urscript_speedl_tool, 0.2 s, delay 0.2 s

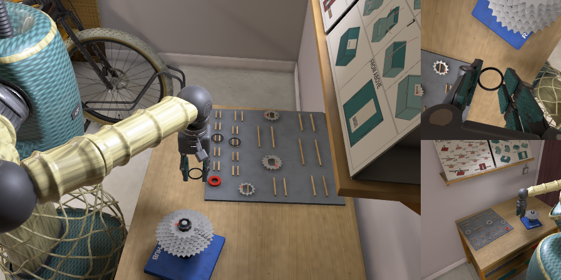R -30 863 824, 1 100 1, -100 0 3, 38. Camera 1044, 1 67 74, 100 -1 0

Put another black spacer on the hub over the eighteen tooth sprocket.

speedl(in_tool([0.229, 0.029, 0.002, 0.00, 0.00, 0.00]), a=5)
rq_move(188)
